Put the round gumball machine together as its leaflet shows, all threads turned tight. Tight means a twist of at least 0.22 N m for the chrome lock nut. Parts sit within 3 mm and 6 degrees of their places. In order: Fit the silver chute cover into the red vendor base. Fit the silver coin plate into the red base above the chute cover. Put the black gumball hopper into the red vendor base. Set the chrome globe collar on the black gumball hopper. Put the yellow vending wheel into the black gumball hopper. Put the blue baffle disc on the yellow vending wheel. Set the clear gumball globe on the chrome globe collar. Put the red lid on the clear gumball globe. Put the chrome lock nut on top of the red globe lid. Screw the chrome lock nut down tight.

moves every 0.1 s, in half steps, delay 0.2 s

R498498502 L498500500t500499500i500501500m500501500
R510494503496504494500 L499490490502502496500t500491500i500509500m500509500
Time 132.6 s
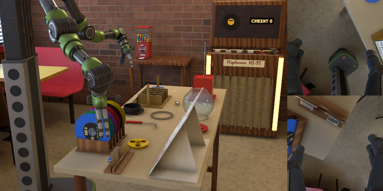C517 R455631572501600500529499404126t500425646i512574647m488574647e414540620 L466631880503600502557500418126t500575645i512426647m488426647e401564826

R529488506491510487500 L502474476501506492500t500488500i500512500m500512500
R547480515484518479500 L507454455503512486500t500489500i500511500m500511500
R564472521478524472500 L511438437504516480500t500489500i500511500m500511500
R569462533475528466500 L514428425506520477500t500489500i500511500m500511500
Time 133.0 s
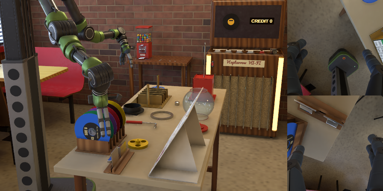C517 R458630572505600497526496403126t500425646i512574647m488574647e413543622 L467629878506600503555499417112t500566646i512436647m488436647e401565825

R569456543477528462500 L514422419506520475500t500489500i500511500m500511500
R560448556481526461500 L516420417506520473500t500489500i500511500m500511500
R551442566485522461500 L516420417506522473500t500489500i500511500m500511500
R542438577489520463500 L516420417506522473500t500500499i500501500m500501500
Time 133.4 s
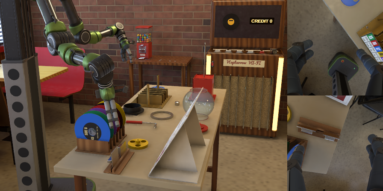C517 R469625577520596483510481402126t500425646i512574647m488574647e407556634 L469618867518598506546497412087t500553646i512448647m488448647e396569816

R532434584493516464500 L514420417506522473500t500492500i500506500m500506500
R527432588497514466500 L516420417504522474500t500497500i500504500m500504500
R521430591500510468500 L516420417504522474500t500495500
R517428595504508470500 L516420417504522474500t500495500i500504500m500504500
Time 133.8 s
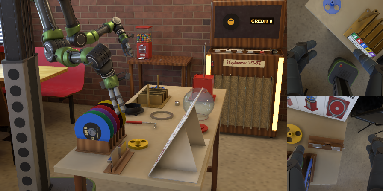C517 R476615588536590475495475403126t500425646i512574647m488574647e399566648 L473605854532594507535494407073t500545646i512455647m488455647e390572808

R513428597506506471500 L516420419506520473500t500483498i500512499m500512499
R509426600508504473500 L516422417506520473500t500495499i500504499m500504499
R507426600508500473500 L516420419506520473500t500503500i500498500m500498500
R505424600508498475500 L514420417506522473500
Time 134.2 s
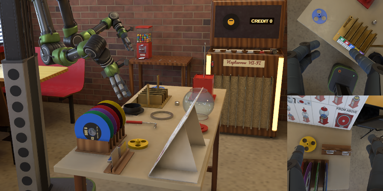C517 R479604603549583474487478403126t500425646i512574647m488574647e391571659 L476593841546589505524494403053t500534645i512464647m488464647e387574802

R506422602510496477500 L514420419506522473500
R506422602510494479500 L516420417506522473500
R506420602511492481500 L516422417506522473500t500501500
R504420602511490481500 L516420417504522474500
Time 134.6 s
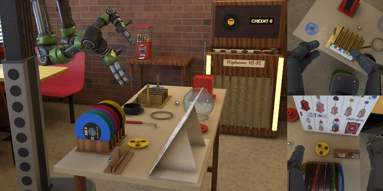C517 R480591620560577479485485402126t500425646i512574647m488574647e384574669 L480579827559580503511495401064t500541645i512460647m488460647e383575797

R504420602511488483500 L516420419504522474500
R501418600511484485500 L514426425504520476500
R501418600511482487500 L513436435504518480500
R501418598509482487500 L509454453503512486500
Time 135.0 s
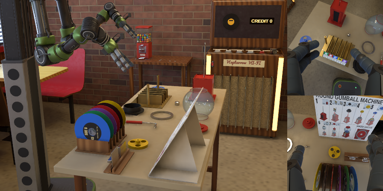C517 R481580634567573486488491401126t500425646i512574647m488574647e381575673 L483568816569573498500498400064t500541645i512459647m488459647e383575796

R501420598509482489500 L504472472501508490500
R501428590509484491500
R500438574507486491500
R498456552506490494500
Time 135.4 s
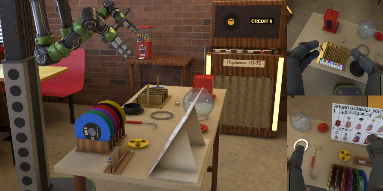C517 R482568650572569496497497400126t500425646i512574647m488574647e380575674 L485561808574567495493500400064t500541645i512459647m488459647e384575796

L498498500500500500500
hold
R498496504502498500500
hold
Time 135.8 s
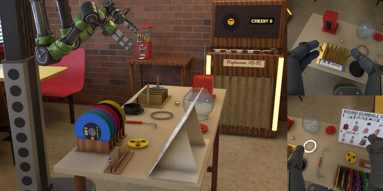C517 R482561658574567501502499400126t500425646i512574647m488574647e381575675 L485561808574567494493500400064t500541645i512459647m488459647e383575796

hold
hold
hold
L496500502
R496496500 L494498502
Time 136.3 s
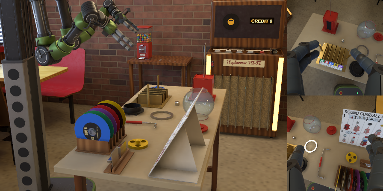C517 R482561658574567502503500400126t500425646i512574647m488574647e381575674 L485561808574567495493500400064t500541645i512459647m488459647e384575796

hold
hold
hold
hold
B499498499
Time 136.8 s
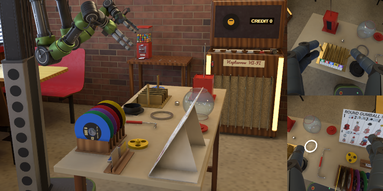C517 R482561658574567502503500400126t500425646i512574647m488574647e381575674 L484561808574567495493500400064t500541645i512459647m488459647e384575796

B498492497
R496500498 B496483494
B494474491
B492466487
B490459484
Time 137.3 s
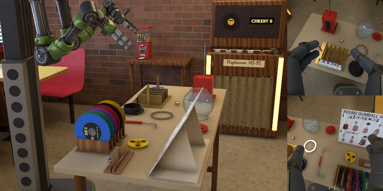C517 R480560656574567501502500400126t500425646i512574647m488574647e380575671 L484561805574567494492499400064t500541645i512459647m488459647e383575792

B489452482
B487446480
B486442479
B485438477
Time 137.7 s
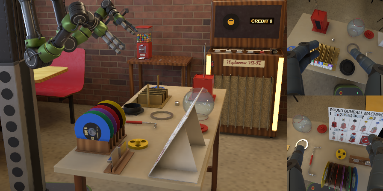C517 R472561632574567498498500400126t500425646i512574647m488574647e372575654 L483561782574567491488500401064t500541645i512459647m488459647e381575774

R496498498 B484435476
B483433475
B483433475
B484434475
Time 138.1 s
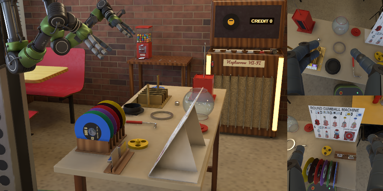C517 R458561599574567493491500400126t500425646i512574647m488574647e360575627 L478561748573567486481500402064t500541645i512459647m488459647e376575747

B484436475
B485438476
B486442478
B487447480
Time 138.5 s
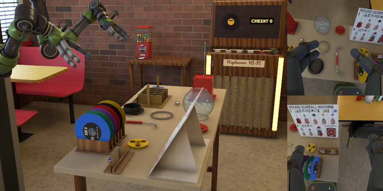C517 R439561563573567488484500401126t500425646i512574647m488574647e344575599 L470561710572567481474500403064t500541645i512459647m488459647e369575717

B489453482
B490459485
B492467488
B494475491
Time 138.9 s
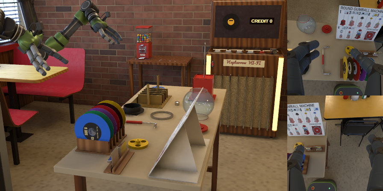C517 R422561536572567484478500402126t500425646i512574647m488574647e329575577 L462561680571567476468500405064t500541645i512459647m488459647e362575694

B497483494
B498492497
hold
hold
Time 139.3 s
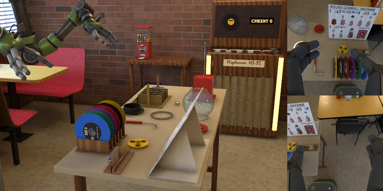C517 R413561522572567482475500403126t500425646i512574647m488574647e322575567 L458560666570567474466500406064t500541645i512459647m488459647e358575682

hold
hold
hold
hold
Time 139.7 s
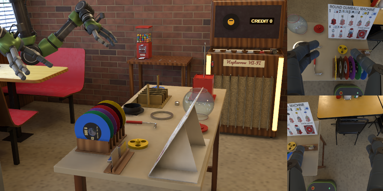C517 R413561523572567481475500403126t500425646i512574647m488574647e321575566 L458561666570567474465500406064t500541645i512459647m488459647e357575682

R496504498 L496502498
R498514502e500514500 L498514502e502514500
R498528504e502530498 L498528504e502530500
R498544504e502546498 L498546504e502546500
